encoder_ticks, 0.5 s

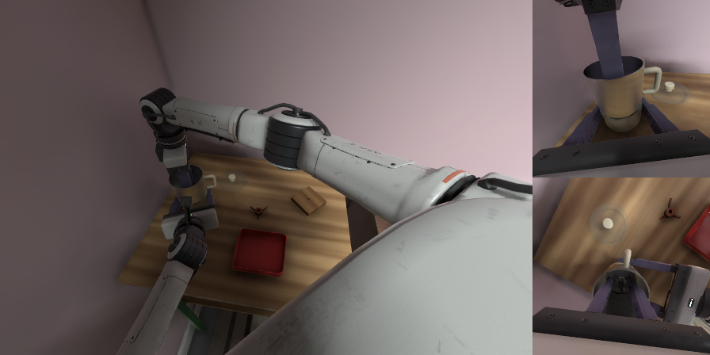R joints 75 5 -71 39 -112 89 140, 619 -112 73, 0 1 -100, -94 33 0, 40. L joints 25 -7 -50 69 148 37 53, 619 -112 24, 86 -31 -40, -34 -94 0, 85. Torso joints 391. Base. Head -35 46. Camera 135 -47 561, 57 -40 -72, -58 -82 0
2906,2110,1238,2487,772,3059,3643,40,2337,1969,1484,2829,3730,2469,2653,85,391,0,0,2048,1646,2572

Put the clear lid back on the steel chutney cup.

2950,2152,1246,2580,781,3119,3677,45,2338,1966,1485,2825,3728,2472,2654,75,391,0,0,2048,1647,2571
